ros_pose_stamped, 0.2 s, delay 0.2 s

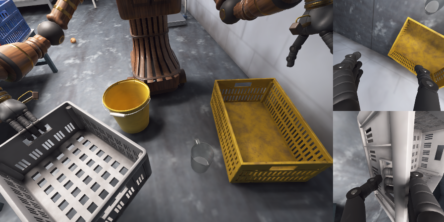R 660 -509 434, 44 42 -80, 57 55 60, 3, tips 0 -23 144, 23 -2 134, 0 -2 134, -23 -2 134. L 765 380 635, 41 17 -90, -89 -15 -44, 124, tips 0 72 145, 23 -70 147, 0 -70 147, -23 -70 147. Camera 1089 -108 915, -66 10 -74, 21 98 -5
right_pose: {position: {x: 0.6597, y: -0.5093, z: 0.4345}, orientation: {x: 0.370, y: 0.873, z: 0.294, w: 0.125}}
right_gripper: {position: 0.0031}
right_thumb: {thumb_x: 0.0000, thumb_y: -0.0228, thumb_z: 0.1442}
right_index: {index_x: 0.0230, index_y: -0.0020, index_z: 0.1338}
right_middle: {middle_x: 0.0000, middle_y: -0.0020, middle_z: 0.1339}
right_ring: {ring_x: -0.0230, ring_y: -0.0020, ring_z: 0.1337}
left_pose: {position: {x: 0.7650, y: 0.3802, z: 0.6350}, orientation: {x: -0.750, y: 0.621, z: -0.107, w: 0.202}}
left_gripper: {position: 0.1243}
left_thumb: {thumb_x: 0.0000, thumb_y: 0.0721, thumb_z: 0.1453}
left_index: {index_x: 0.0230, index_y: -0.0699, index_z: 0.1470}
left_middle: {middle_x: 0.0000, middle_y: -0.0699, middle_z: 0.1470}
left_ring: {ring_x: -0.0230, ring_y: -0.0699, ring_z: 0.1470}

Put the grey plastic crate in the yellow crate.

right_pose: {position: {x: 0.6621, y: -0.4626, z: 0.4518}, orientation: {x: 0.313, y: 0.881, z: 0.334, w: 0.121}}
right_gripper: {position: 0.0000}
right_thumb: {thumb_x: 0.0000, thumb_y: -0.0041, thumb_z: 0.1385}
right_index: {index_x: 0.0230, index_y: -0.0076, index_z: 0.1299}
right_middle: {middle_x: 0.0000, middle_y: -0.0074, middle_z: 0.1300}
right_ring: {ring_x: -0.0230, ring_y: -0.0073, ring_z: 0.1300}
left_pose: {position: {x: 0.7525, y: 0.3551, z: 0.6325}, orientation: {x: -0.669, y: 0.709, z: -0.131, w: 0.179}}
left_gripper: {position: 0.0926}
left_thumb: {thumb_x: 0.0000, thumb_y: 0.0574, thumb_z: 0.1454}
left_index: {index_x: 0.0230, index_y: -0.0507, index_z: 0.1469}
left_middle: {middle_x: 0.0000, middle_y: -0.0507, middle_z: 0.1469}
left_ring: {ring_x: -0.0230, ring_y: -0.0507, ring_z: 0.1469}
